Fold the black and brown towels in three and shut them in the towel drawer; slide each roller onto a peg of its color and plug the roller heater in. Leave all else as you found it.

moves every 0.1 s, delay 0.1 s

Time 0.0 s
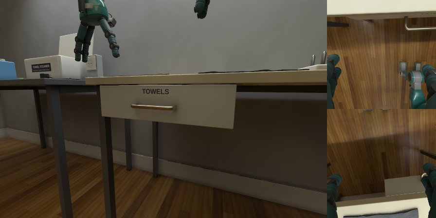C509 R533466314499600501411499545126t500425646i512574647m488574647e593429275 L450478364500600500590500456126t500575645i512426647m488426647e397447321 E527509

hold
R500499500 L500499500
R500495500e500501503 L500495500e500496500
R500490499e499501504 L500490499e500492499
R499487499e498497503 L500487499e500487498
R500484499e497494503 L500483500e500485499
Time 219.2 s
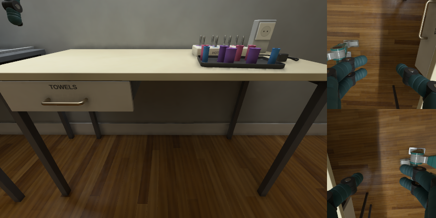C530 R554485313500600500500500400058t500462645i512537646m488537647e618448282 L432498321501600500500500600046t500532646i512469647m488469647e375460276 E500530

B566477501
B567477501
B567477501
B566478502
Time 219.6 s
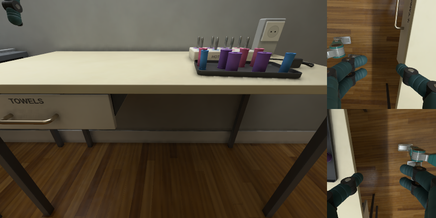C530 R554485313500600500500500400058t500462645i512537646m488537647e619448285 L432498321501600500500500600046t500532646i512469647m488469647e377460279 E500530

R500499499 B565478502
B563479501
B560480501
B557481501
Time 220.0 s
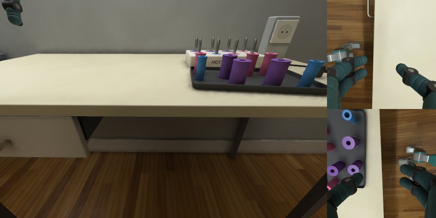C530 R554485313500600500500500400058t500462645i512537646m488537647e619448285 L432498321501600500500500600046t500532646i512469647m488469647e376460279 E500530

B552482501
B547484501
L500499499 B541486501
B534488501
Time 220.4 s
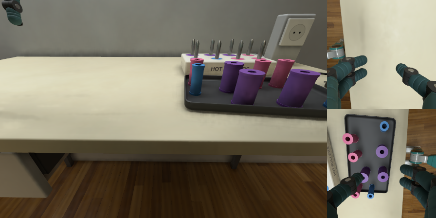C530 R554485313500600500500500400058t500462645i512537646m488537647e619448283 L432498321501600500500500600046t500532646i512469647m488469647e376460277 E500530

B528490500
B521493500
B514495500
hold
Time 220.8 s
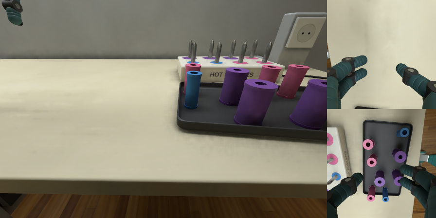C530 R554485313500600500500500400058t500462645i512537646m488537647e618448282 L432498321501600500500500600046t500532646i512469647m488469647e376460276 E500530

hold
hold
hold
hold
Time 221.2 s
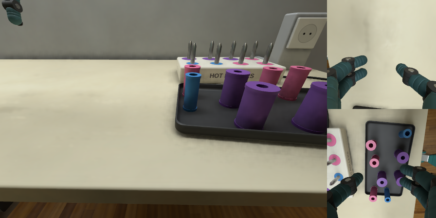C530 R554485313500600500500500400058t500462645i512537646m488537647e618448282 L432498321501600500500500600046t500532646i512469647m488469647e376460276 E500530

hold
hold
hold
E486498
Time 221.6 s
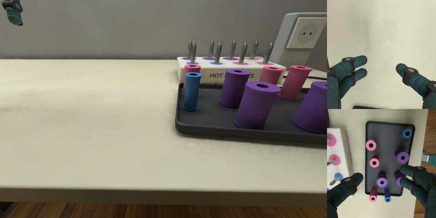C530 R554485313500600500500500400058t500462645i512537646m488537647e618448282 L432498321501600500500500600046t500532646i512469647m488469647e376460276 E500530

E458493
E425487
E401482
E395481
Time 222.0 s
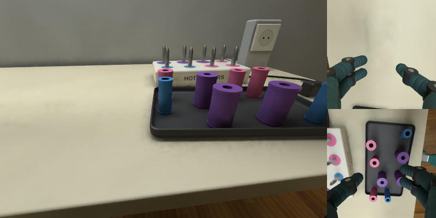C527 R532486324500600500525500403058t500462645i512537646m488537647e602449309 L411499301501600500475500597046t500532646i512469647m488469647e368460243 E485527

E410483
E442489
hold
hold
